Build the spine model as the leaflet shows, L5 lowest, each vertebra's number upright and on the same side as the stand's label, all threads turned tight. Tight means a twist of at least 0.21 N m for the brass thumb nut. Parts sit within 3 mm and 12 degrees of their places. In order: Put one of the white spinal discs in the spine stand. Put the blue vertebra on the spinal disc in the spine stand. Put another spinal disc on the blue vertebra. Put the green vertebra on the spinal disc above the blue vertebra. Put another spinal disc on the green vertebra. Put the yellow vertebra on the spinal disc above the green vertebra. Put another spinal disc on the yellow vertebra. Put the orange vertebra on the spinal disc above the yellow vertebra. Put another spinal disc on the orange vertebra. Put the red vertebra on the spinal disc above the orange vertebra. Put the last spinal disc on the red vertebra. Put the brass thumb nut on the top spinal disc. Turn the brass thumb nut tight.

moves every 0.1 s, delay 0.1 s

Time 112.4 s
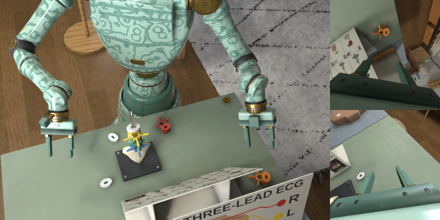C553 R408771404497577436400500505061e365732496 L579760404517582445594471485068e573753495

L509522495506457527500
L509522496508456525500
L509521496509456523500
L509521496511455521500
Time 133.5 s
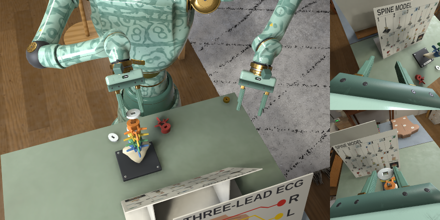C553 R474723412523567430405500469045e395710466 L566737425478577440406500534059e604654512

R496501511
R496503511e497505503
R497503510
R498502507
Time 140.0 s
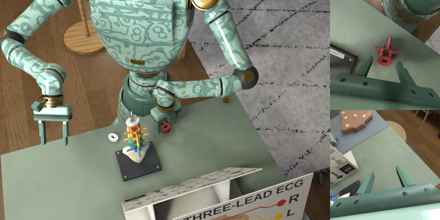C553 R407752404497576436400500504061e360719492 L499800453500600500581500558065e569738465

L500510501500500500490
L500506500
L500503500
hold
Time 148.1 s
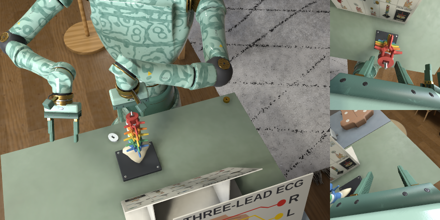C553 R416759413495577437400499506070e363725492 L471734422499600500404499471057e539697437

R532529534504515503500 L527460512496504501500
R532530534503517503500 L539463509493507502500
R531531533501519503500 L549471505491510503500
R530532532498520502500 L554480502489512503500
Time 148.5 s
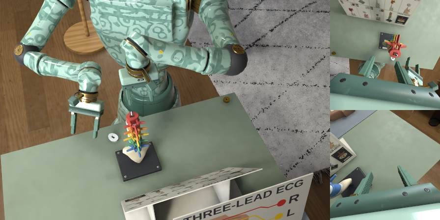C553 R428770425482580442403496524070e373734490 L481720426498600494403496476057e550688438

R529534530495521501500 L557489500487513502500
R526535528492521501500 L559496499486513501500
R522534524492516500500 L559502499486513501500
R517531518494510500500 L559507498486512501500
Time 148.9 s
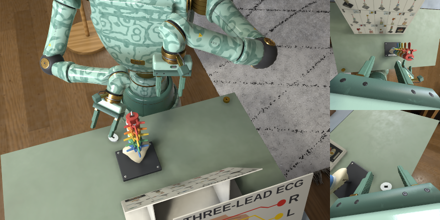C553 R441786439462575446416498555070e396752496 L507715426490596474401489498057e580695452

R510526511 L558511498486512500500
R506521506 L557514498486511499500e552517566
R502514503 L549515499487509498500e549493571
R500507501 L541514500489508498500e541460572
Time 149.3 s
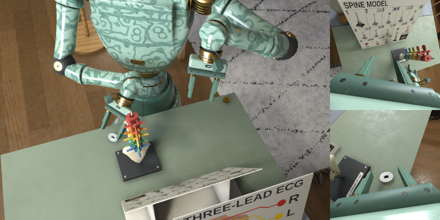C553 R445795443459573445420500560070e399754498 L528719425483590459402489515057e597702471

R499504500 L536513500489508498500e531432572
L538515500489508498500e516421570
R500502500 L544520501488508498500e503429565
L545522502491506499500e496453549
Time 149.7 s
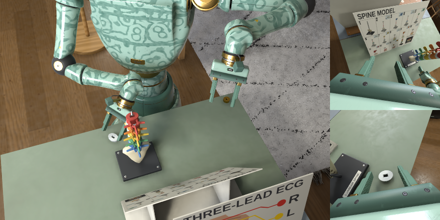C553 R445798443459573445420500559070e399753498 L544725425481582446404496527057e610680500

L541521503494503500500
L533519502497501500500
L525515502
L516511502
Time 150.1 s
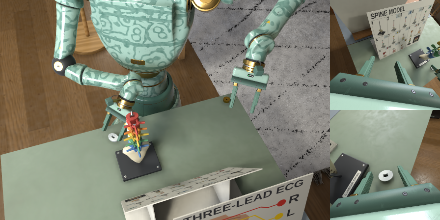C553 R445798443459573445420500559070e399754497 L562735425478577440406500534057e609665516

L510507502
L505504501
L502501500
hold
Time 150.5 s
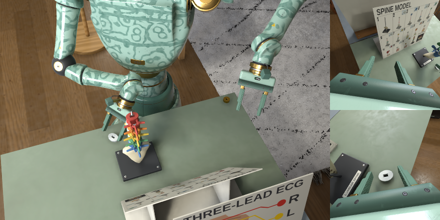C553 R445798443459573445420500559070e399754497 L566737425478577440406500534057e609665516

hold
R501502500
R502505500500499500500
R502508500
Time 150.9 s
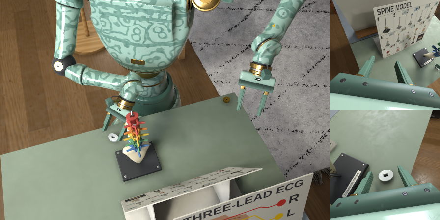C553 R445799443460573445419500559070e399754497 L566737425479577440406500533057e609665516

R501509500500499500500
R501509500
R500507500500499499490
R500504501
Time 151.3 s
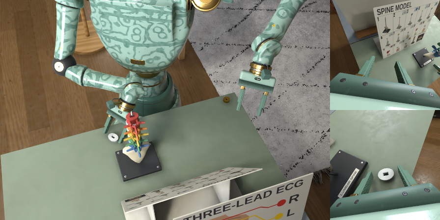C553 R446803443460573445419500558070e400753497 L566737425479577440406500533057e609665516

R500502501500500500500
hold
hold
hold
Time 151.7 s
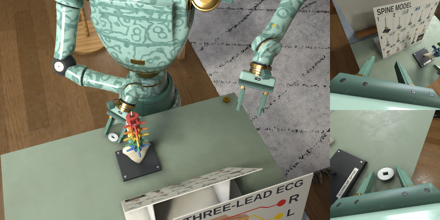C553 R446803443460573444419500558060e399753497 L566737425479577440406500533057e609665516

R500501500500500500460
R500501500500500500460
R500501500501500500460
R500501500501500500490 L500500500
R500498500500500500490
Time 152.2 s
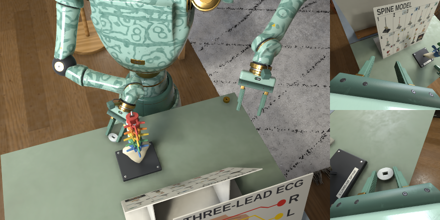C553 R446803443460573444419500558045e400753497 L566737425479577440406500533057e609665516

R499492500500500500490
R499486500
R500483500
R500486500
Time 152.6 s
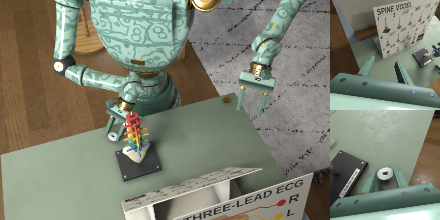C553 R446800443460573445419500558045e399754497 L566737425479577440406500533057e609665516

R500492500
hold
hold
hold
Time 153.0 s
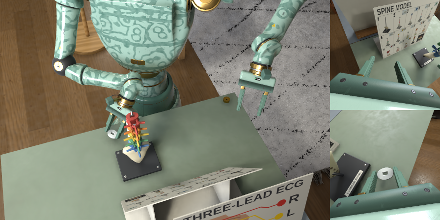C553 R446797443460573445419500558045e399754498 L566737425479577440406500533057e609665516

R500490500
R501479499
R503466498500498499500
R504456496500495498500e501498499
R506448492500490497500e498494493
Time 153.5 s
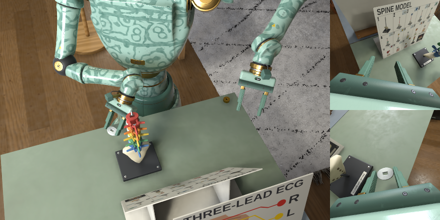C553 R446786442462574444417501556045e400754498 L566737425479577440406500533057e609665516

R508444489500486496500e497491488
R510442487500483496500e496488483
R511441486500481497500e497483478
R511442485500479498500e497479475
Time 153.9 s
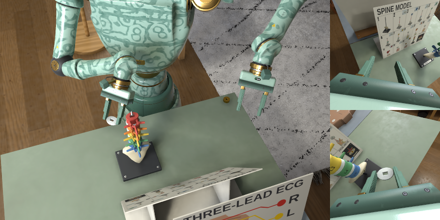C553 R450763438479576438408505538045e398749492 L566737425479577440406500533057e609665516

R512442484500477499500
R512442483499475501500
R513442482498474502500
R514444479498474503500e499466473
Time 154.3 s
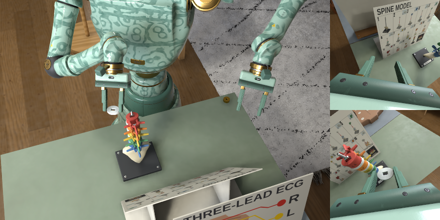C553 R454742431499576435401506509045e397741483 L566737425479577440406500533057e609665516

R516449475497475504500e506471478
R520465472497482503500e515481484
R523483472497489501500e520491489
R522498477498495500500e520498494
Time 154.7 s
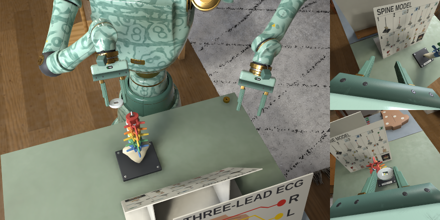C553 R462721420518574435404500474045e402727472 L566737425479577440406500533057e609665516

R518504483
R511505490
R506504495
R503503498
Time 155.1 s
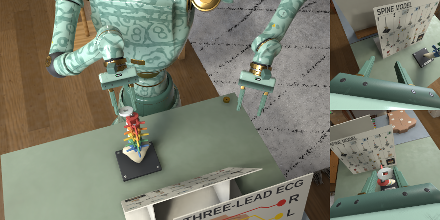C553 R468722413520573435404500471045e406727471 L566737425479577440406500533057e609665516

R502502498
hold
hold
hold
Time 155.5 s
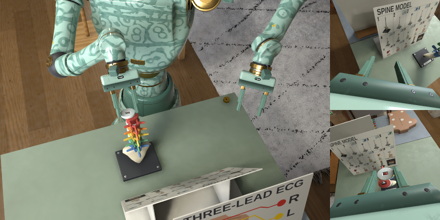C553 R470723412520573435404500471045e407727471 L566737425479577440406500533057e609665516

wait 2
R501500504
R502501508
R503502511500499500500
R503503511
R503503510
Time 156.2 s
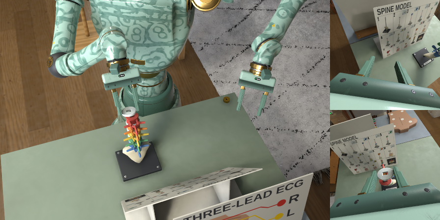C553 R470723416520573435404500470045e406728471 L566737425479577440406500533057e609665516

R502503507
R502503505
R501504502
R501506501
